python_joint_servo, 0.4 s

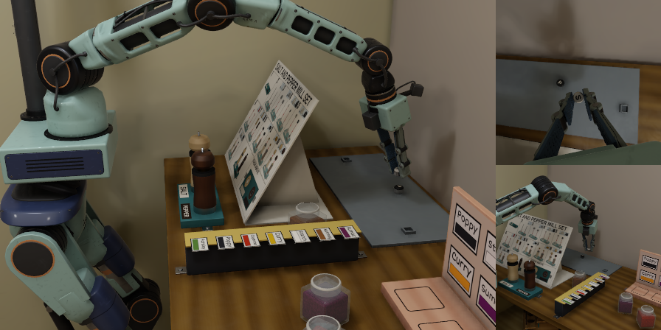R joints 28 62 34 62 -27 45 -19, 752 -101 108, 33 10 -94, 34 -94 2, 23. Torso joints 374. Base. Camera 235 -1287 599, 13 92 -36, 99 -14 -1
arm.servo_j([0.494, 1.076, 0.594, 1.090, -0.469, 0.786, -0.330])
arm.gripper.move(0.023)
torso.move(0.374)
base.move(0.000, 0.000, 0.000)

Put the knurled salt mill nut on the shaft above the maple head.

arm.servo_j([0.616, 0.939, 0.774, 1.162, -0.446, 0.967, -0.573])
arm.gripper.move(0.000)
torso.move(0.375)
